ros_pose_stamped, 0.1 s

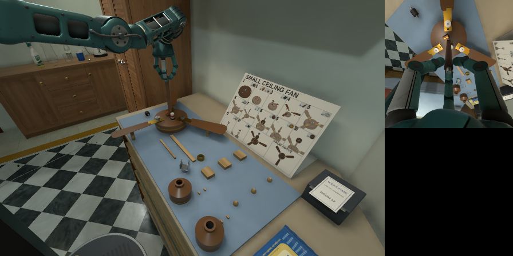R 611 243 276, 0 0 -100, 47 -88 0, 20, tips 0 -18 152, 16 9 152, -16 9 152. Base. Camera 277 -506 566, 43 69 -58, 84 -54 -2
pose: {position: {x: 0.6106, y: 0.2431, z: 0.2758}, orientation: {x: 0.970, y: 0.242, z: 0.001, w: 0.001}}
gripper: {position: 0.0200}
thumb: {thumb_x: 0.0000, thumb_y: -0.0183, thumb_z: 0.1520}
index: {index_x: 0.0158, index_y: 0.0091, index_z: 0.1523}
middle: {middle_x: -0.0160, middle_y: 0.0092, middle_z: 0.1523}
base: {forward: 0.0000, left: 0.0000, turn_left: 0.000}

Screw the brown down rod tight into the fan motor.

pose: {position: {x: 0.6107, y: 0.2429, z: 0.2758}, orientation: {x: 0.973, y: 0.230, z: 0.001, w: 0.001}}
gripper: {position: 0.0128}
thumb: {thumb_x: 0.0000, thumb_y: -0.0148, thumb_z: 0.1520}
index: {index_x: 0.0132, index_y: 0.0080, index_z: 0.1523}
middle: {middle_x: -0.0120, middle_y: 0.0072, middle_z: 0.1523}
